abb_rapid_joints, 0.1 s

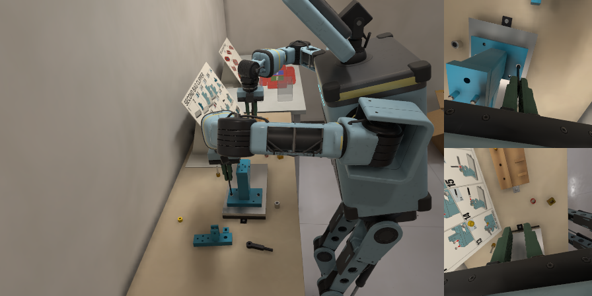R joints 99 72 -86 123 -90 92 -39, 368 -339 221, 0 0 -100, -100 0 0, 21. L joints 111 10 -115 90 -77 67 -16, 438 10 137, -5 -1 -100, 100 -1 -5, 5. Torso joints 501. Base. Camera 243 966 851, 18 -84 -52, -98 -14 -11
T_ROB_R: MoveAbsJ [99.2,71.5,-85.9,122.8,-89.9,92.1,-38.6], vmax, fine, tool0;
T_ROB_R: g_MoveTo 20.7;
T_ROB_L: MoveAbsJ [110.6,9.6,-115.2,89.5,-77.2,66.7,-16.0], vmax, fine, tool0;
T_ROB_L: g_MoveTo 4.7;
Set_torso [500.6];
Set_base [0.0,0.0,0.0];

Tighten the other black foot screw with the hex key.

T_ROB_R: MoveAbsJ [99.0,71.4,-86.0,122.6,-89.9,92.0,-38.7], vmax, fine, tool0;
T_ROB_L: MoveAbsJ [111.8,8.8,-117.1,89.4,-75.8,65.3,9.8], vmax, fine, tool0;
T_ROB_L: g_MoveTo 0.3;
Set_base [-0.1,0.2,0.0];
